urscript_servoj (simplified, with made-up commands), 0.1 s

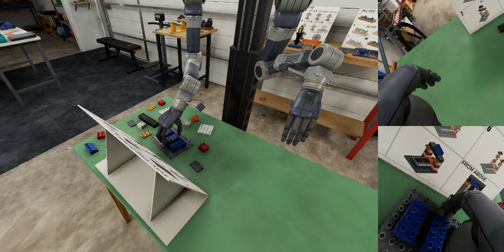R joints -31 12 -6 77 -30 -66 55, 474 -24 31, 0 -3 -100, 98 -20 1, 63, tips 15 7 124, 23 85 125, 6 85 125, -10 43 56, -22 42 51. L joints 24 -13 31 125 33 -86 -41, 289 371 164, 0 0 -100, -99 -11 0, 96, tips 15 12 123, 21 -106 124, 4 -106 125, -13 -107 122, -28 -104 102. Torso joints 661. Base. Camera 855 416 563, -58 -51 -63, -65 76 -2
right: servoj([-0.5450, 0.2061, -0.0997, 1.3478, -0.5219, -1.1559, 0.9530])
right: rq_move(87)
right: set_thumb([0.015, 0.007, 0.124])
right: set_index([0.023, 0.085, 0.125])
right: set_middle([0.006, 0.085, 0.125])
right: set_ring([-0.010, 0.043, 0.056])
right: set_little([-0.022, 0.042, 0.051])
left: servoj([0.4189, -0.2349, 0.5493, 2.1888, 0.5786, -1.5034, -0.7168])
left: rq_move(0)
left: set_thumb([0.015, 0.012, 0.123])
left: set_index([0.021, -0.106, 0.124])
left: set_middle([0.004, -0.106, 0.125])
left: set_ring([-0.013, -0.107, 0.122])
left: set_little([-0.028, -0.104, 0.102])
set_torso([0.661])
set_base([0.000, 0.000, 0.0000])

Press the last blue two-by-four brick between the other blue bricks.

right: servoj([-0.5448, 0.2134, -0.0995, 1.4198, -0.5059, -1.2242, 0.9118])
right: rq_move(52)
right: set_thumb([0.015, 0.000, 0.124])
right: set_index([0.023, 0.092, 0.125])
right: set_middle([0.006, 0.092, 0.125])
right: set_ring([-0.010, 0.042, 0.059])
right: set_little([-0.022, 0.041, 0.054])
left: servoj([0.4193, -0.2363, 0.5495, 2.1881, 0.5799, -1.5015, -0.7181])
set_base([0.000, 0.000, 0.0001])
